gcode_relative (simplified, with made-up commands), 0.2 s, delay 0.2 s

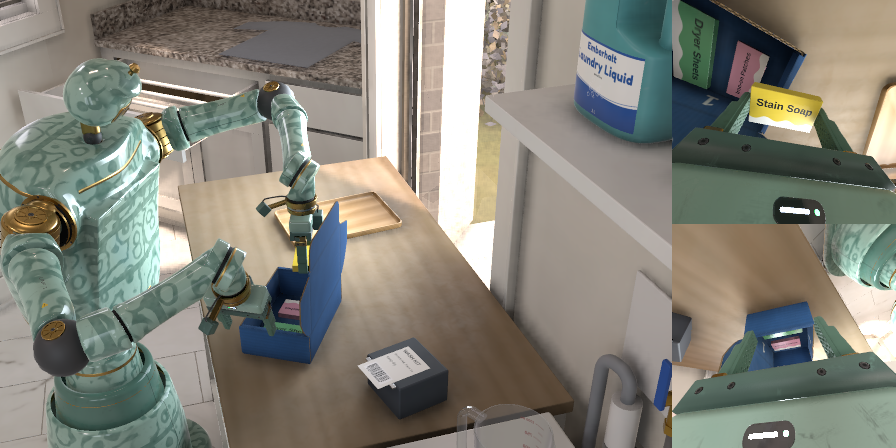R 495 -186 131, 0 40 -91, -100 0 0, 80. L 509 115 106, 0 0 -100, -22 98 0, 85. Base. Camera 1029 -1331 1057, -26 83 -49, 96 27 -3

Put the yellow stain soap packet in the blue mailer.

T2 G91 G1 X2.3 Y-51.1 Z-2.6 A0.0 B-0.2 C-4.2 S82.9
